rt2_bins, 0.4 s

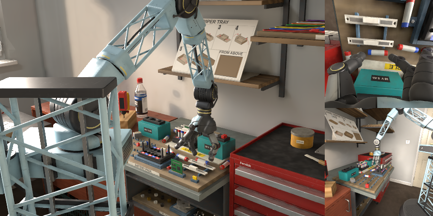R 597 -316 925, -9 6 -99, 54 84 1, 64, tips 0 -50 176, 30 119 162, 0 37 177, -30 119 162. Base. Camera -934 -416 1633, 94 16 -31, 16 -99 -4

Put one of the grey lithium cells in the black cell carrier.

0 126 127 113 128 128 128 131 128 130 128 128 128 129 128 127 128 128 128 129 128 128 128
